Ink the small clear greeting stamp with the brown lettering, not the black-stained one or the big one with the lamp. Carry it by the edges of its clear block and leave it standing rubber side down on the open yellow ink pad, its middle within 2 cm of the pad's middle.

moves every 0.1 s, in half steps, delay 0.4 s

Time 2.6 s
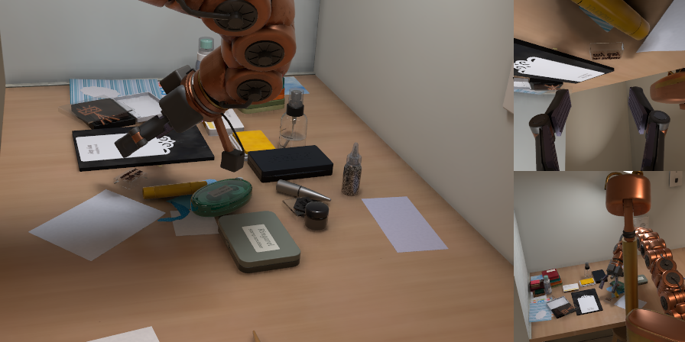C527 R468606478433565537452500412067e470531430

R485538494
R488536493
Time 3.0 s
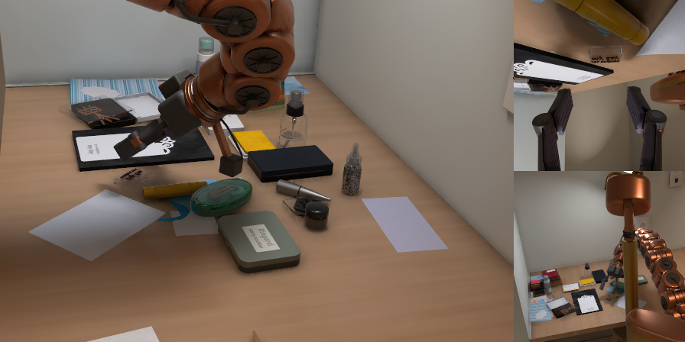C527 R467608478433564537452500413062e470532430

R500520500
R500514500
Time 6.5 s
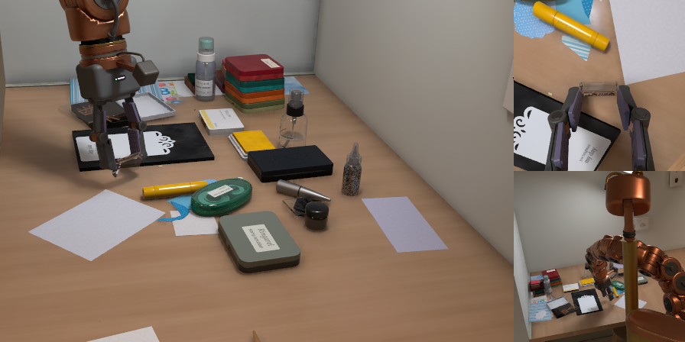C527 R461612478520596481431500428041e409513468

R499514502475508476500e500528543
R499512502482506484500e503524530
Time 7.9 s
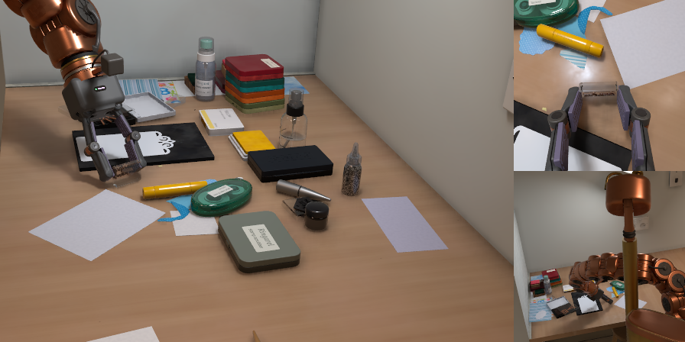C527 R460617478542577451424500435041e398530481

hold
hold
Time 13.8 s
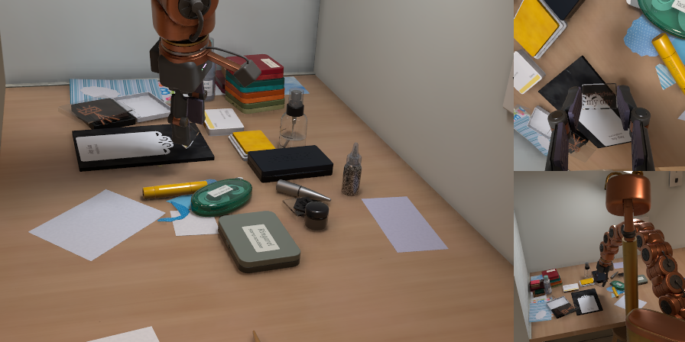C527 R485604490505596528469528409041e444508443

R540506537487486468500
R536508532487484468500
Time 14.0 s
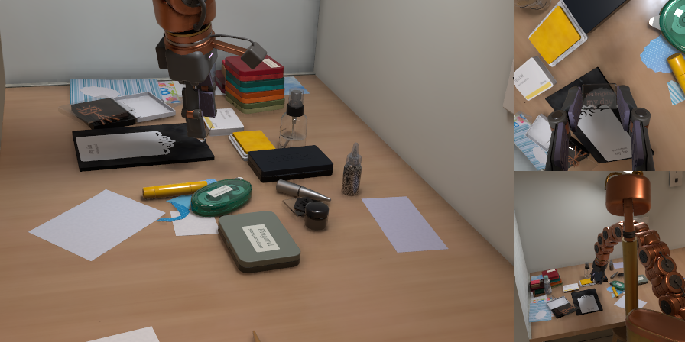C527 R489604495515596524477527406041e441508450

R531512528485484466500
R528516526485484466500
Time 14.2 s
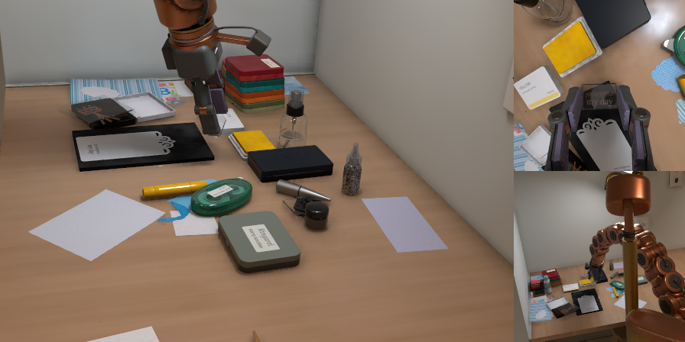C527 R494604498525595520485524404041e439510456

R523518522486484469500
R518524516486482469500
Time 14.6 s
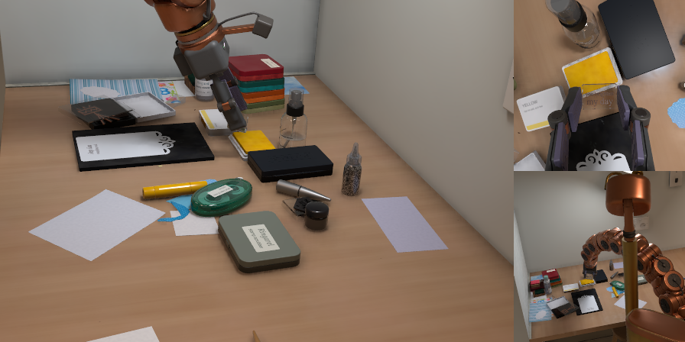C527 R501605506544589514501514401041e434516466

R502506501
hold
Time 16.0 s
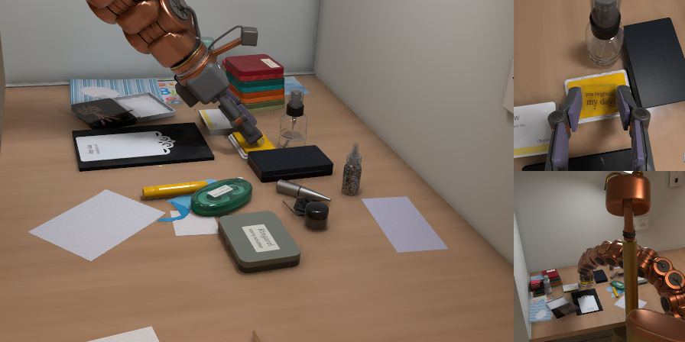C527 R506614510564576511517500401041e428529473

hold
hold
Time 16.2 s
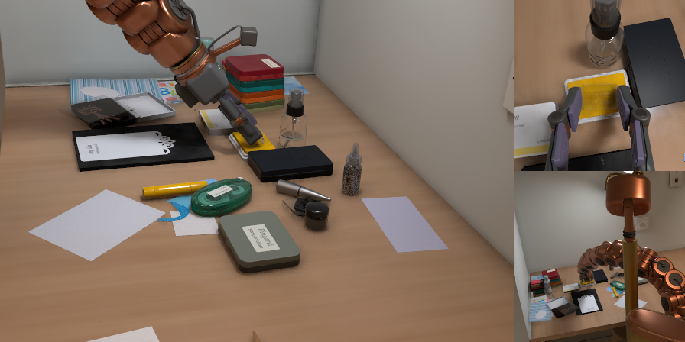C527 R506614510564576511517500401041e428530473

R500504500
R500502500499500502517
R500500500
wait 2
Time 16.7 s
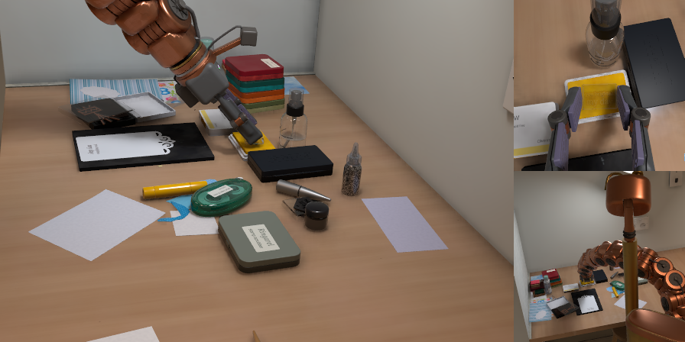C527 R506614510564576511517500401041e428530473

hold
hold
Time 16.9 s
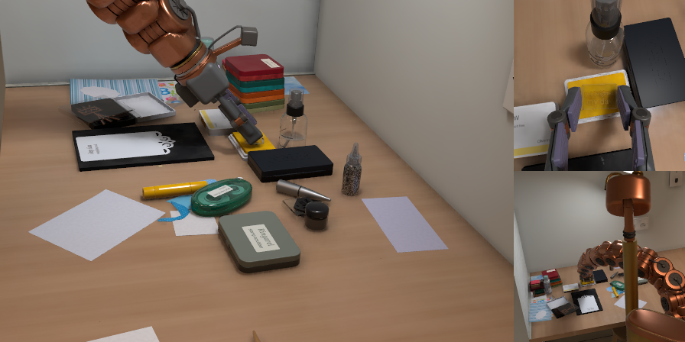C527 R506614511563577510517499401044e428530473

R498498499
R492484497
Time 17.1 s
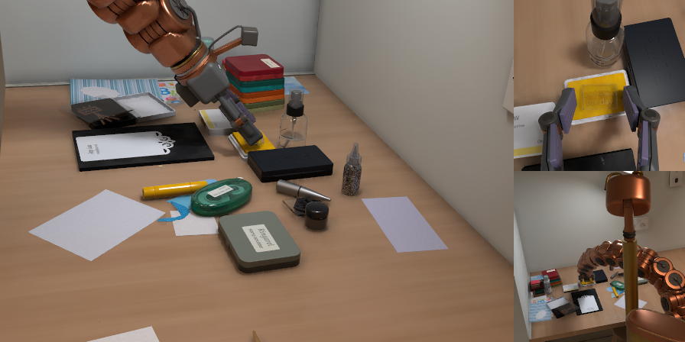C527 R506614511563577510517499401058e428530473

R484466495500500500504
R472450494
R463442492500500500528
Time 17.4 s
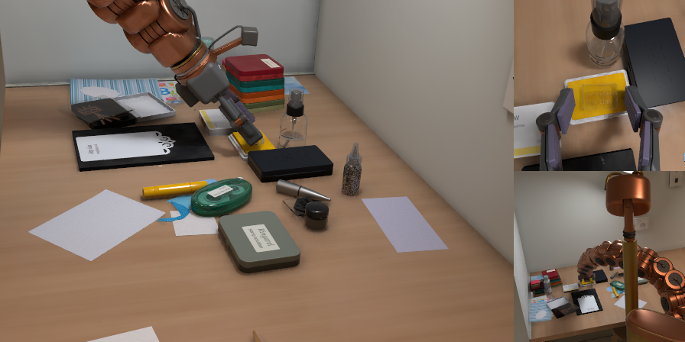C527 R506614511563577510517499401058e428530473

R452434494
R446432492500500500531
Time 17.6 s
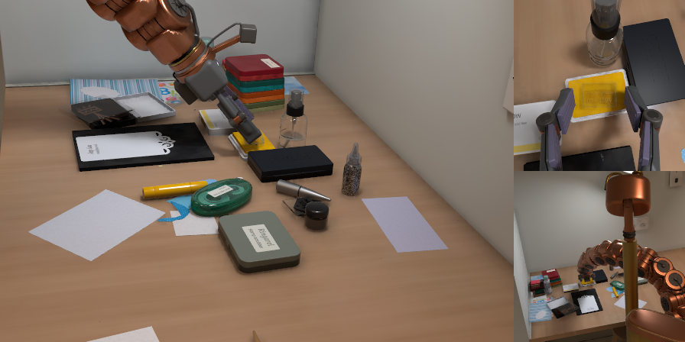C527 R505612510563577511517500401058e427528473

R446444492
R455454494
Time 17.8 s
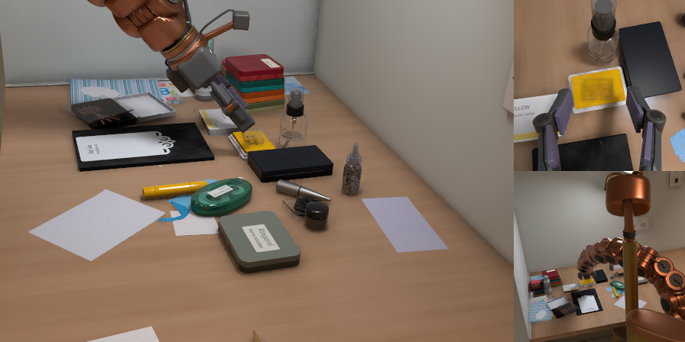C527 R501606509563577511517500402063e424524473

R474478495
R491492498
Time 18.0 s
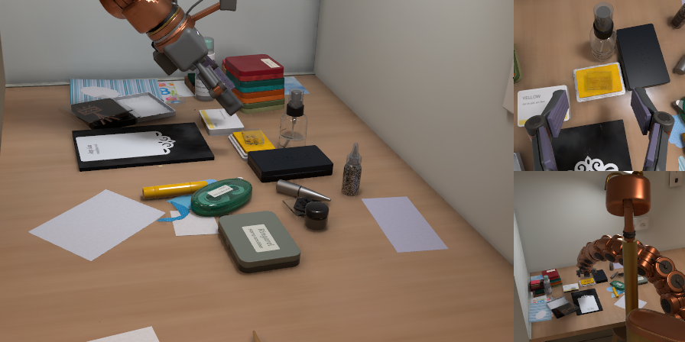C527 R496599508564576511518500402076e418517472

hold
hold
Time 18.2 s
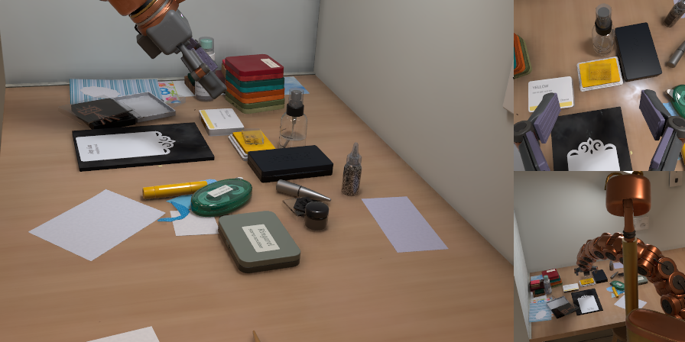C527 R491593508564576512518500402093e412511471

hold
hold
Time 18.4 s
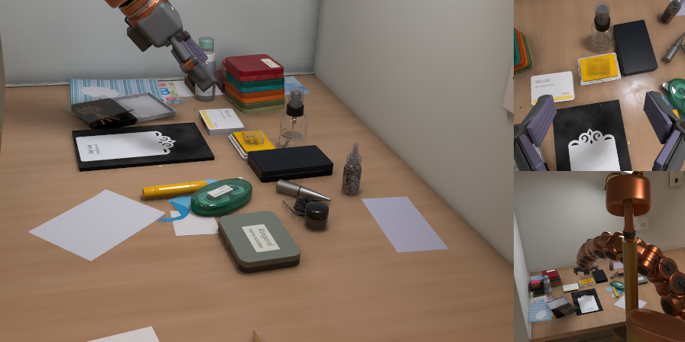C527 R489591507564576511518500402096e408509471

hold
hold
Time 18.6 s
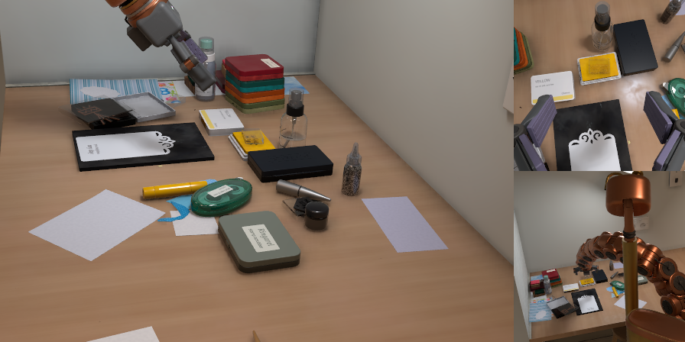C527 R488591507564576511517500402096e408509471

hold
hold
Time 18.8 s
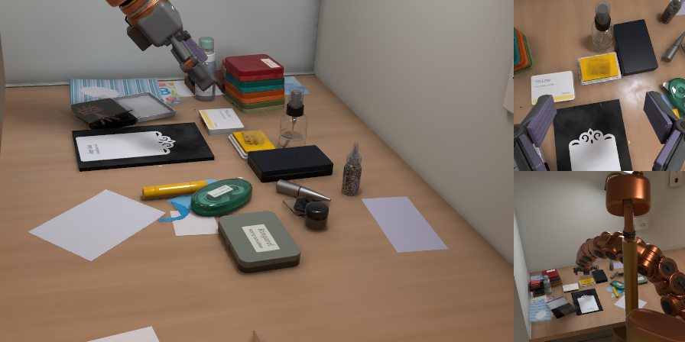C527 R488591507564576511517500402096e408509471

hold
hold
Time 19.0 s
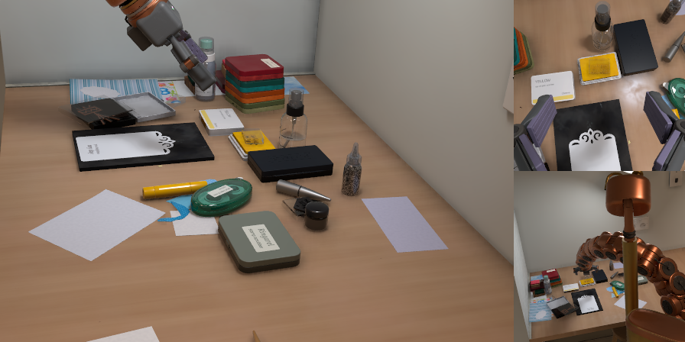C527 R488591507564576511517500402096e408509471

hold
hold
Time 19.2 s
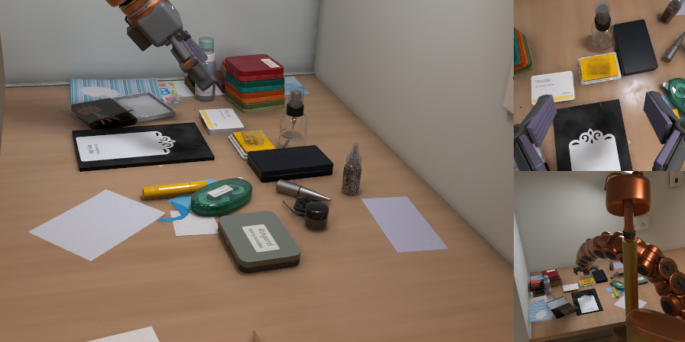C527 R488591507564576511517500402096e408509471

done
